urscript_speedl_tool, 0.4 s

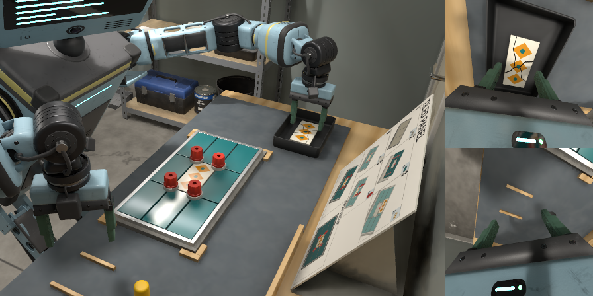R -221 543 533, 0 100 0, 99 0 16, 90. L 263 609 1062, 0 100 1, -91 0 42, 69. Base. Camera 666, 2 55 83, 100 -4 0

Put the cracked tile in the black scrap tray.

speedl(in_tool([0.000, 0.000, 0.000, 0.00, 0.00, 0.00]), a=5) # right
rq_move(45) # right
speedl(in_tool([0.009, 0.119, -0.133, 0.00, 0.00, 0.00]), a=5) # left
rq_move(46) # left
set_base([0.000, 0.000, 0.000])
